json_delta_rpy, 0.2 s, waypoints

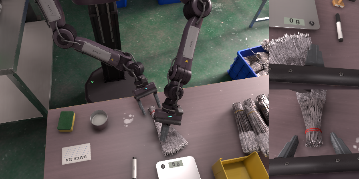R 500 165 22, 76 23 -60, 29 -96 0, 75. L 667 177 58, 70 -33 -63, -20 -94 27, 0. Camera 952 25 931, -54 7 -84, 17 99 -2

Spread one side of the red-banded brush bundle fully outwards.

{"right": {"position": {"x": -0.6, "y": -0.4, "z": -0.1}, "rotation": {"roll": -0.1, "pitch": 0.2, "yaw": 0.0}, "grip": 0.31}, "left": {"position": {"x": 0.3, "y": 0.1, "z": -7.2}}}
